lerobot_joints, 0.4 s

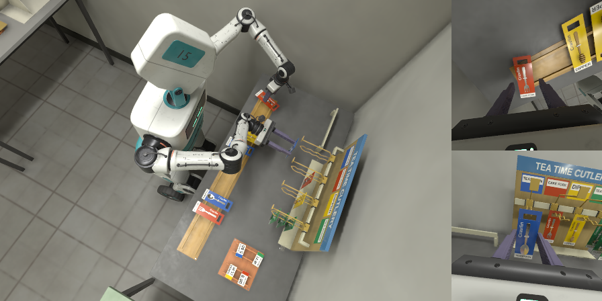R joints 92 -17 -120 83 21 -99 122, 581 91 173, 98 -13 -14, -13 -99 0, 55. L joints 113 67 -124 102 97 -83 5, 408 398 74, -12 5 -99, -45 -89 0, 67. Torso joints 298. Base. Camera 385 -461 1311, -7 35 -93, 94 34 5
{"right_j1.pos": 91.6, "right_j2.pos": -16.5, "right_j3.pos": -120.2, "right_j4.pos": 83.0, "right_j5.pos": 20.6, "right_j6.pos": -98.6, "right_j7.pos": 122.2, "right_grip.pos": 43, "left_j1.pos": 112.6, "left_j2.pos": 67.1, "left_j3.pos": -124.1, "left_j4.pos": 102.1, "left_j5.pos": 96.8, "left_j6.pos": -82.7, "left_j7.pos": 5.0, "left_grip.pos": 52, "t1.pos": 297.5, "forward.pos": 0.0, "left.pos": 0.0, "turn_left.pos": 0.0}

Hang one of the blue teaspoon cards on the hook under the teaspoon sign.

{"right_j1.pos": 91.7, "right_j2.pos": -16.3, "right_j3.pos": -120.1, "right_j4.pos": 83.4, "right_j5.pos": 20.7, "right_j6.pos": -98.5, "right_j7.pos": 122.1, "right_grip.pos": 41, "left_j1.pos": 112.5, "left_j2.pos": 67.3, "left_j3.pos": -124.3, "left_j4.pos": 101.7, "left_j5.pos": 96.4, "left_j6.pos": -83.3, "left_j7.pos": 4.5, "left_grip.pos": 52, "t1.pos": 297.4, "forward.pos": 0.0, "left.pos": 0.0, "turn_left.pos": 0.0}
